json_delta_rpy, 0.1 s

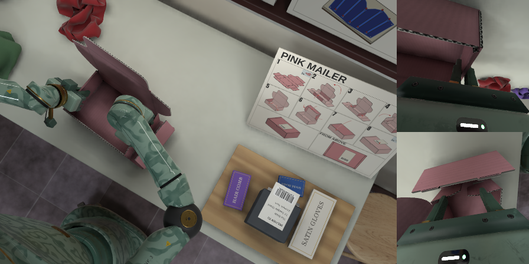R 512 -43 83, 3 1 -100, -100 9 -3, 76. L 534 196 50, 50 -4 -87, 9 100 1, 8. Base. Camera 381 -339 1135, 20 14 -97, 52 -86 -1

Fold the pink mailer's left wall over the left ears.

{"right": {"grip": 0.70}, "left": {"grip": 0.04}}
